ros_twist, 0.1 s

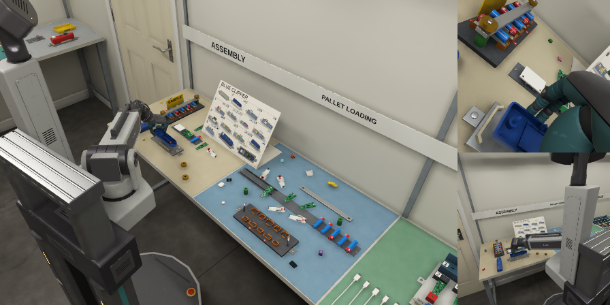R 542 289 882, 1 -1 -100, 98 -20 1, 43, tips 15 18 122, 24 76 123, 6 77 123, -8 29 64, -17 31 56. Base. Camera -511 -937 2065, 61 45 -65, 59 -81 -1

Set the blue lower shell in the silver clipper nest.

twist: {linear: {x: 0.009, y: 0.003, z: -0.021}, angular: {x: 0.00, y: 0.00, z: 0.00}}
gripper: {position: 0.028}
thumb: {thumb_x: 0.000, thumb_y: 0.000, thumb_z: 0.000}
index: {index_x: 0.000, index_y: 0.000, index_z: 0.000}
middle: {middle_x: 0.000, middle_y: 0.000, middle_z: 0.000}
ring: {ring_x: 0.000, ring_y: 0.000, ring_z: 0.000}
little: {little_x: 0.000, little_y: 0.000, little_z: 0.000}
cmd_vel: {linear: {x: 0.000, y: 0.000}, angular: {z: 0.00}}
